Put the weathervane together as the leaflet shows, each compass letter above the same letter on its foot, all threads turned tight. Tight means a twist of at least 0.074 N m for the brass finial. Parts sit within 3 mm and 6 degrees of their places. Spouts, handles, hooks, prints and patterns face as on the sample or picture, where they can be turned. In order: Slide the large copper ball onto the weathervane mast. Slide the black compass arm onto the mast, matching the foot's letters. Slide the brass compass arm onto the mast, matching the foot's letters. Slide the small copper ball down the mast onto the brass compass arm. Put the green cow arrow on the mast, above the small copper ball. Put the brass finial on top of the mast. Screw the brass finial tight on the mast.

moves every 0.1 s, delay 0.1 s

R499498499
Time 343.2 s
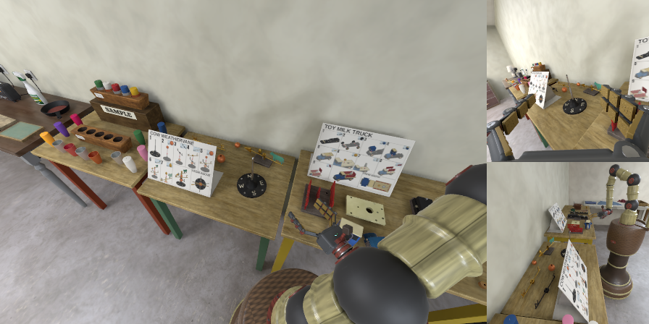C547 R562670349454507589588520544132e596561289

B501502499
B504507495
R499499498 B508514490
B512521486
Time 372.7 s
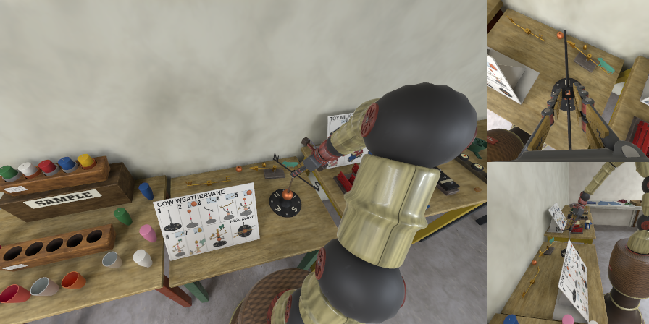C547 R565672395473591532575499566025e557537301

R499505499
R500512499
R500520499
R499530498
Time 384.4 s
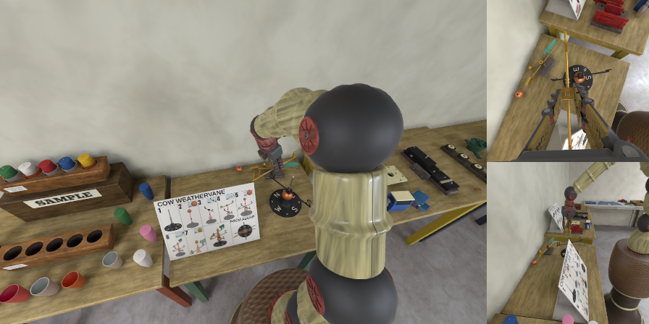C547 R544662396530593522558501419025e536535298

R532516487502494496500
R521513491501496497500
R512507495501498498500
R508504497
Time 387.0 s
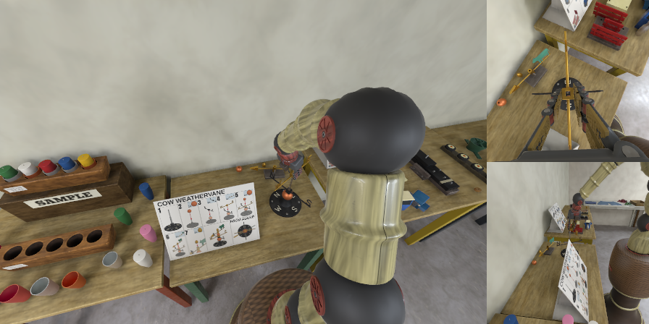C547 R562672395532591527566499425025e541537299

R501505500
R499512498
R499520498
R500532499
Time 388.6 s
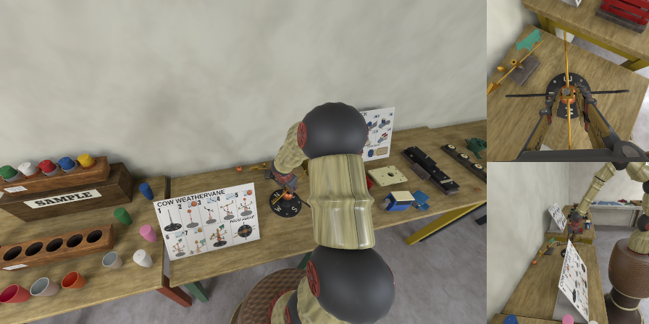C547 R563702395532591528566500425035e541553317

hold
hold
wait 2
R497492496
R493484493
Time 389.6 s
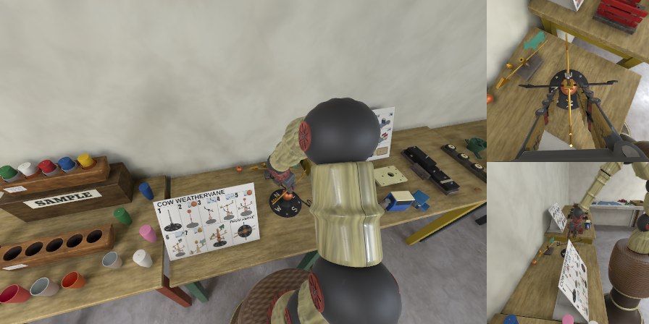C547 R556691390532590528567500425041e539546309

R459486515501494499500
R455496533501492499500
R455504545501490499500
R457508551502489499500
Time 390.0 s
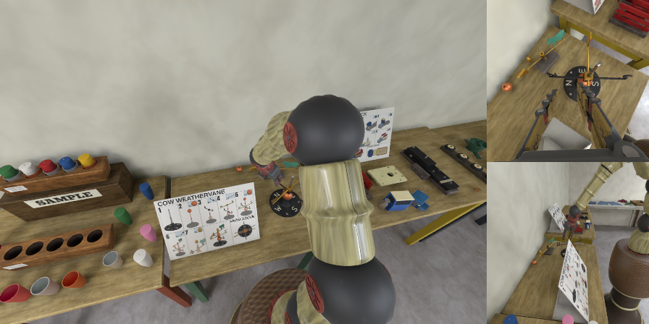C547 R539687400531589532573499432044e532544309

R460511552503489499500
R461513552504489499500
R461518551504488499500
R462525548504488499500
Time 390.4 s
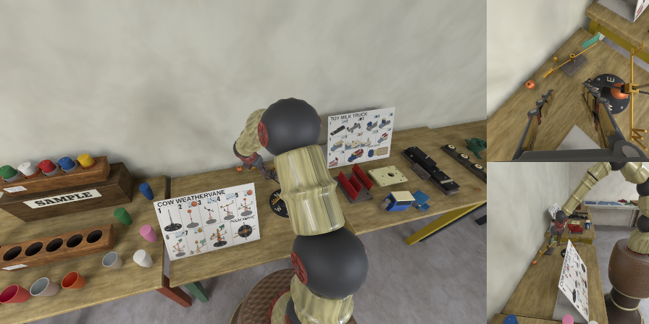C547 R521693424527587540584499446060e522557327

R463533545505489499500
R464538541506489499500
R467541537506490499500
R471540534505491499500
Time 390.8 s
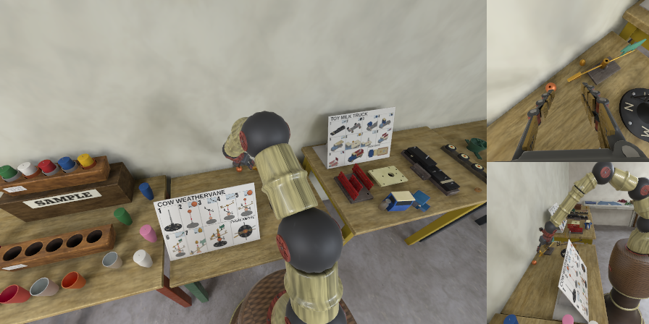C547 R506709442523584549591499458060e514574340

R479538528504493500500
R486534521503494500500
R494527512
R498519506
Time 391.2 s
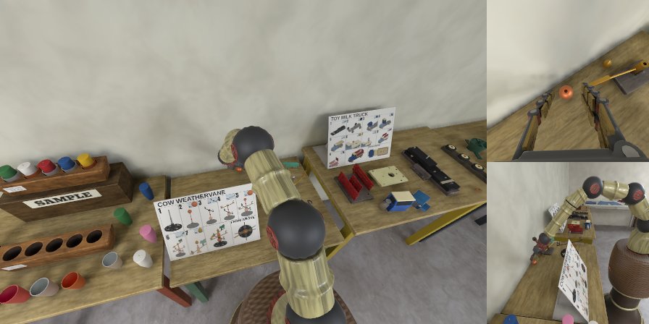C547 R500724451520582553594499465060e510589347

R501511502
R502506501
hold
hold
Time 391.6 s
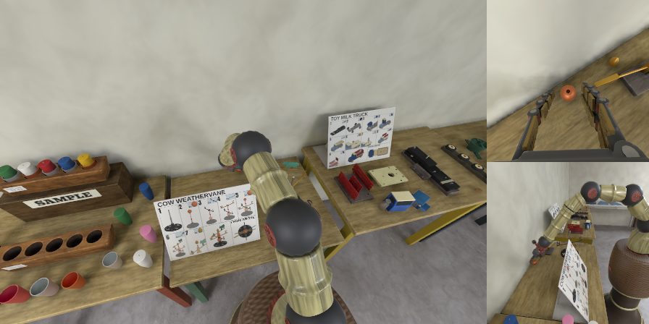C547 R499728453520582553594500466060e510592349

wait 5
R502499499
hold
hold
hold
R502504500
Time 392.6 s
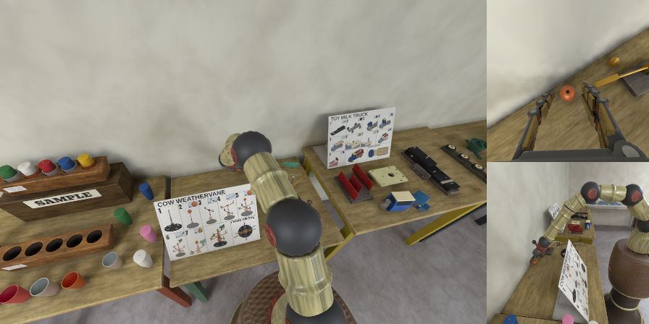C547 R500728453520582554594500466060e510593349

R503509502501499500500
R503513502
R502512501500500500467
R501508500
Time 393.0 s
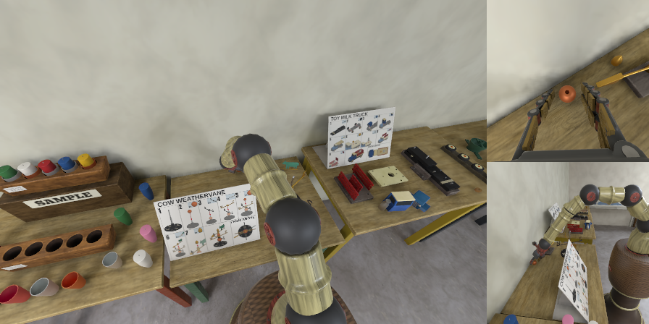C547 R500733454520582554594500466060e510597350

R501504499
hold
hold
hold
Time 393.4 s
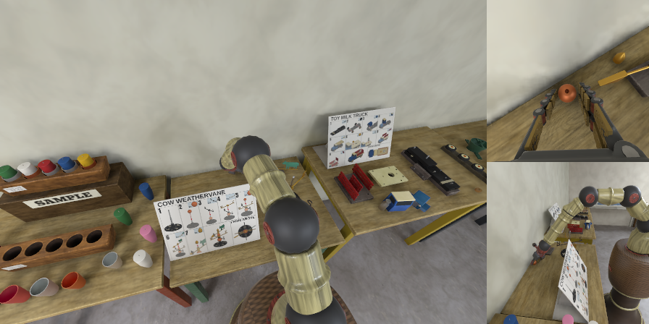C547 R500734454520582554594500466038e510598351

R501499499
hold
hold
R501491499
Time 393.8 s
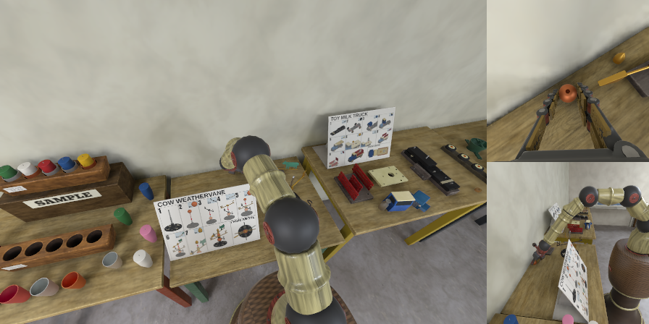C547 R500734454520582554594499466037e510598351

R501481498
R501465492
R503454483
R509447473
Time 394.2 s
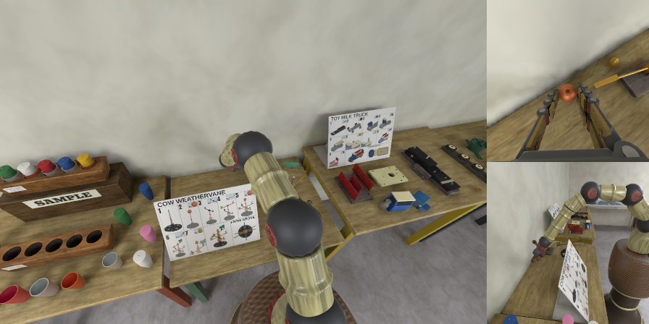C547 R500723450520582554594500466037e511588345

R517445465500500500500
R530448464
R541452467499502500500
R549456472499503500500
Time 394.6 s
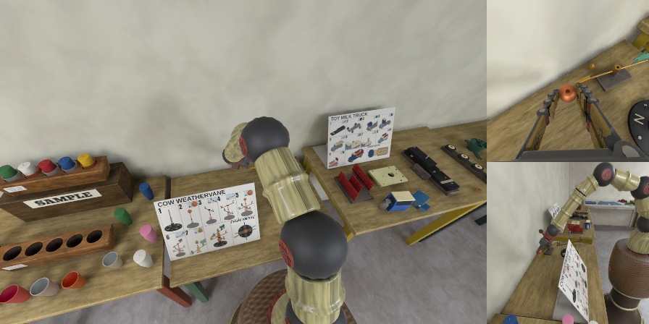C547 R508704439519581555594500467037e516572335

R552457476499503499500
R552456477499503499500
R552455477500504499500
R552457474500505500500
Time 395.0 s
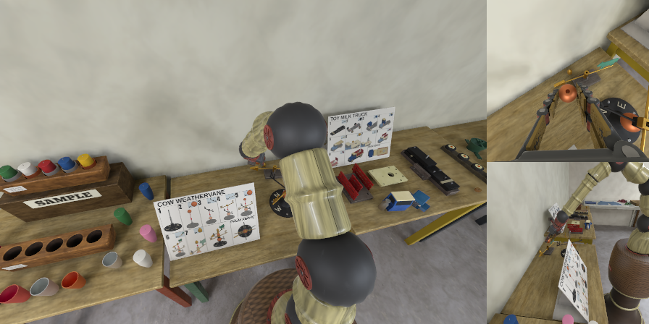C547 R527686428521582554593500463037e527555322

R553462470500505500500
R553470465499505499500
R552478462499506499500
R545487463499507499500
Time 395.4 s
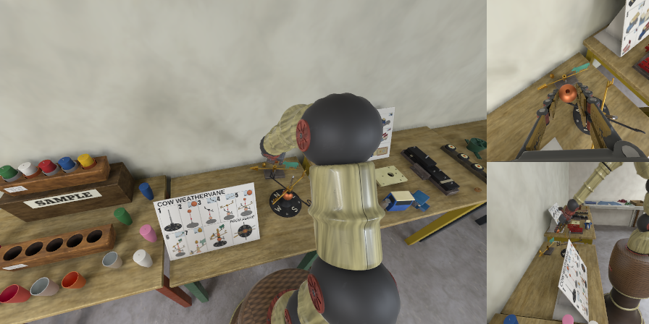C547 R550671413525582552590501457037e538541303

R537493467499506499500
R527498474499504499500
R519499482500503499500
R512499488
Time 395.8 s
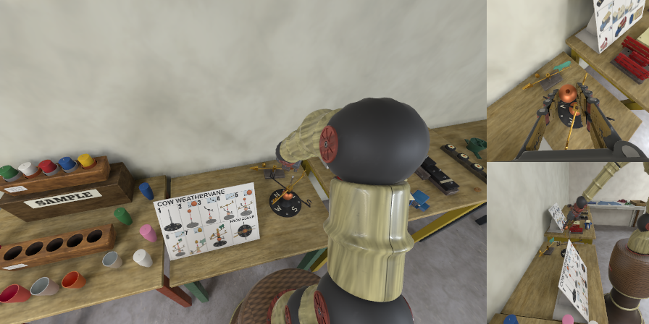C547 R561670403528582550588500452037e541538296

R507498492500502500500
hold
hold
hold
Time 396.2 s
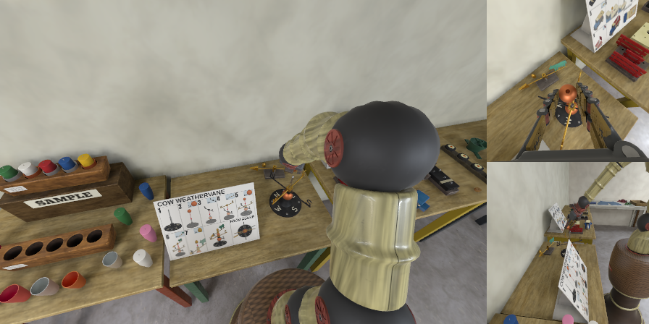C547 R564670401529582550586500450037e542538294

hold
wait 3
R499499499
hold
hold
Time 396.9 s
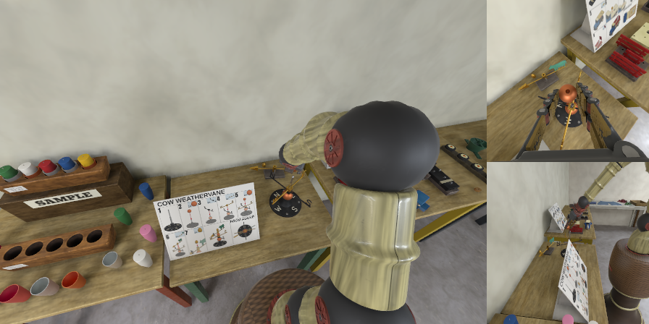C547 R563670401529582550586500450037e542538294

hold
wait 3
R500499491
R500500484499500500500
R499502482
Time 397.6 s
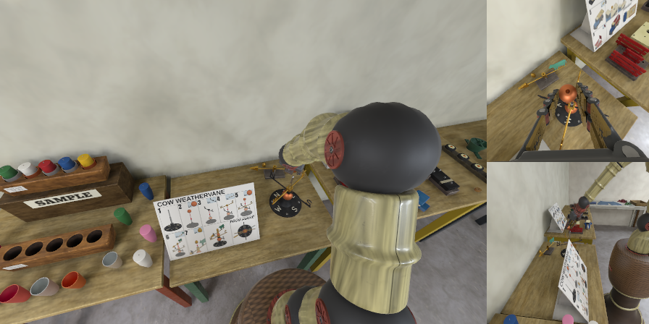C547 R563670399529582550586500450037e542538292

R499504486
R499506492
R500506498
R500506500
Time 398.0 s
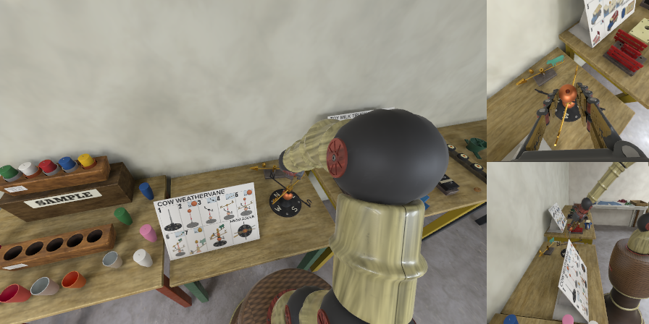C547 R563673395529582549586500450037e542538290

R501504499
R501501498
hold
R500498499
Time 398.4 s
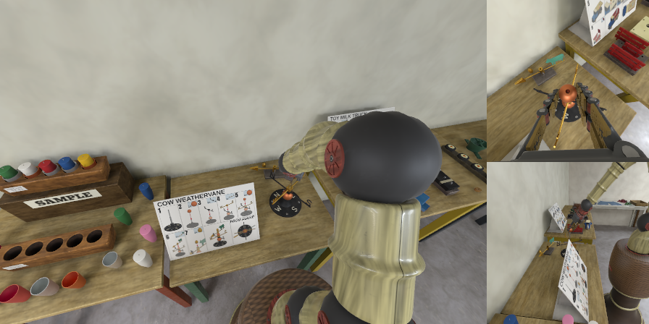C547 R563675395529582549586500450037e542540291

R500499499500500499500
hold
hold
R500505499
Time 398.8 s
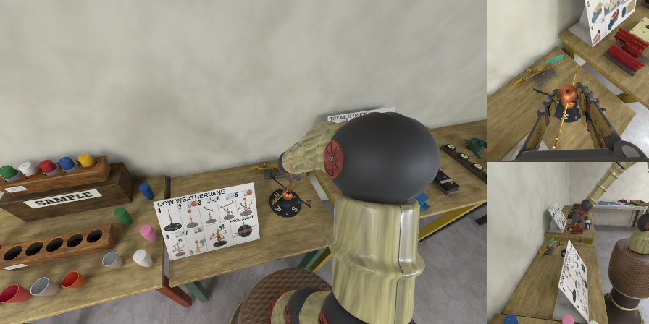C547 R563675395530582549586499450037e542540291

R500513498
R500524498
R500531499
R500534499
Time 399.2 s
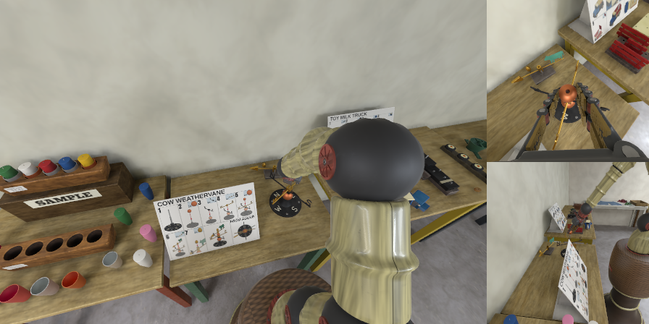C547 R563684395530582549586499450037e542546295

R500531499
R500524498
R500516498500500501517
R500510498
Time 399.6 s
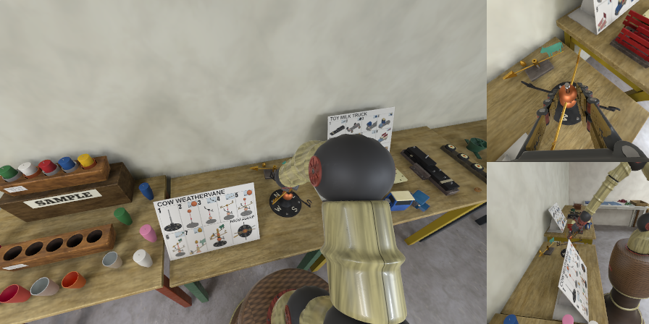C547 R563695395530582549586499450037e542555298

R500505499500500500500
R500502499
hold
hold
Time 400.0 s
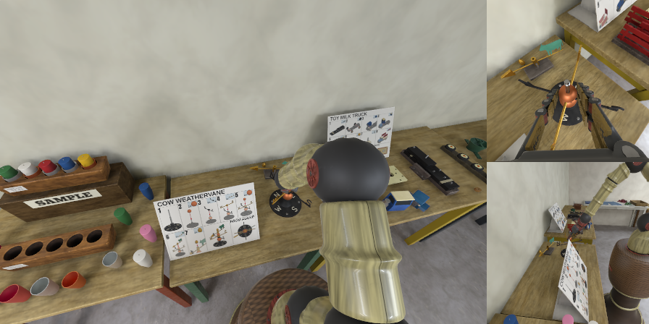C547 R563697395530582549586499450044e542556299

hold
hold
hold
R499492495
R496484490
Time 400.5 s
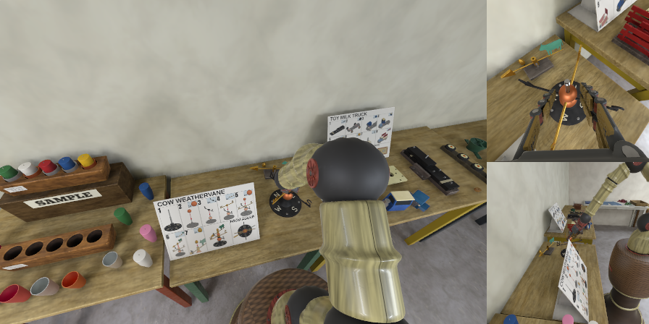C547 R563697394530582549586499450054e542555298

R492472484500501500500
R488463482500503500500
R487454486500509500500
R487452495499516501484
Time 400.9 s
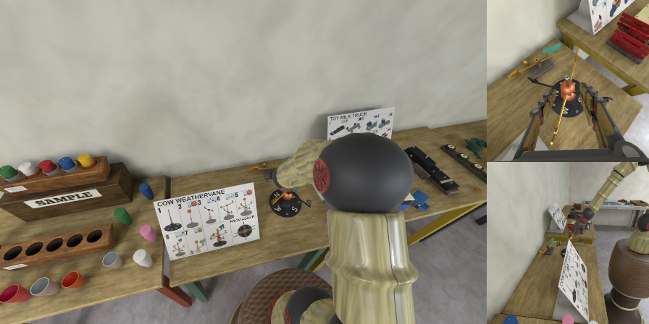C547 R559685389531582548585499447054e540548292

R486461511498520502500
R484475526497521502500
R483492543497520502500
R483504555497519503500
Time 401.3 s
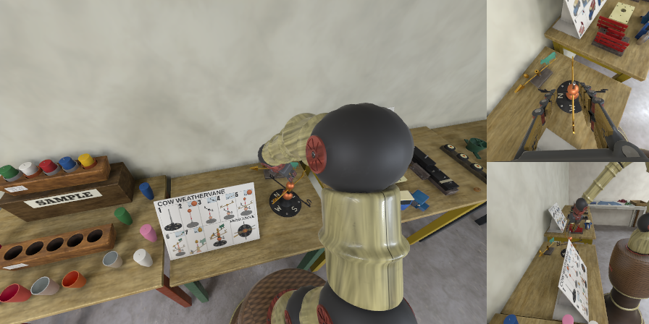C547 R552671398542584534564499424041e535540301

R485515561498518503500
R488520561499517503500
R491526558500516503500
R496530555500517503500
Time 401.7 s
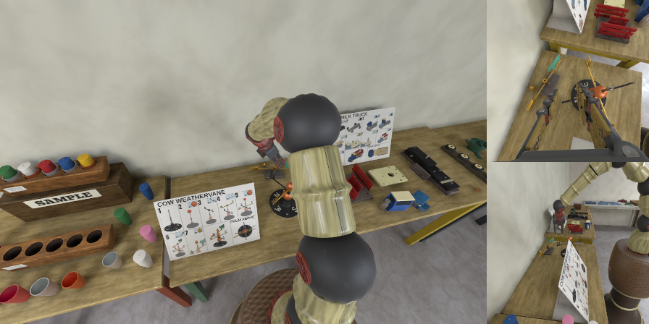C547 R547678420545587521546498411038e531550320

R503538549500519503500
R509543543501522504500
R511545539501522504500
R511543535501521503500
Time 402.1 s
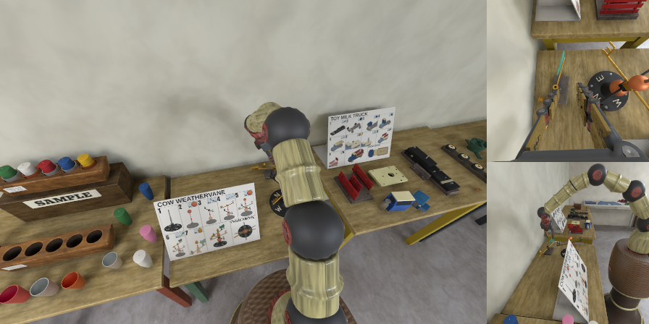C547 R549697441545589505514498401038e530578349

R509541527501517502500
R507538518502511502500
R505528509502506501500
R503519503
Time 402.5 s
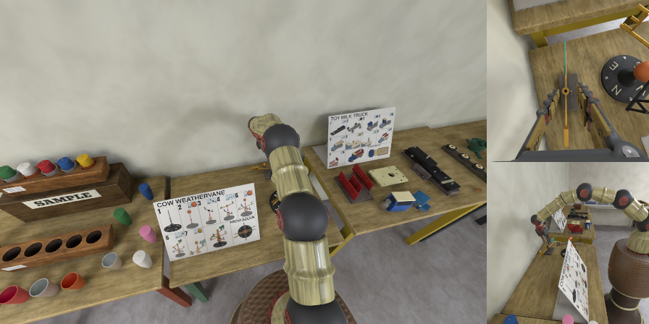C547 R552714450542591496495498400038e532598360

R502510500
R501506499501500500500
hold
hold
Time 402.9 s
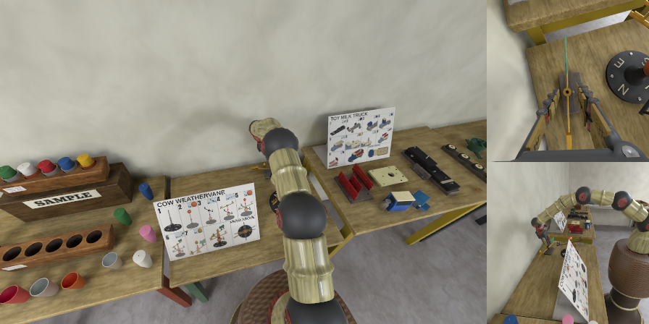C547 R553717451542591497494499400038e532601362

hold
R500498498
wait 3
R501505499
R503511499501500500500
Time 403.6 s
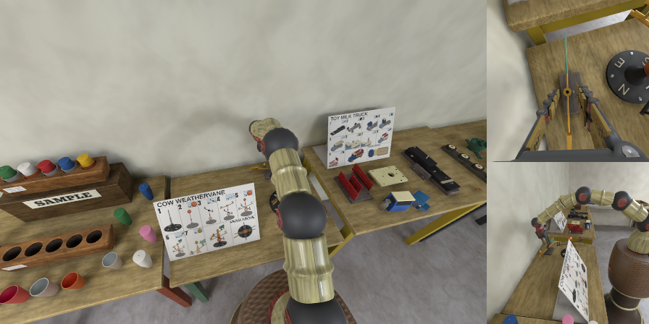C547 R553717451542591497495500400038e532600362

R503515499
R501513500501500500471
R500509499
R500504498
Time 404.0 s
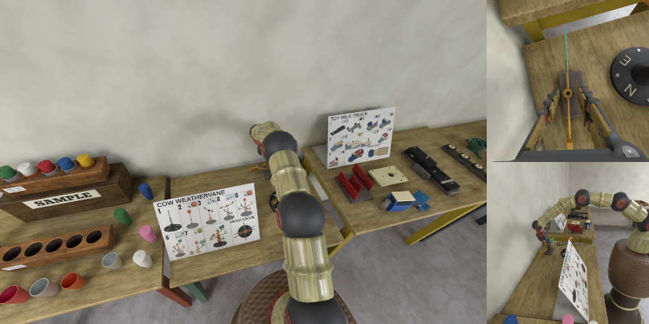C547 R554724451542591498494500400038e533604363

R500500498
hold
hold
hold
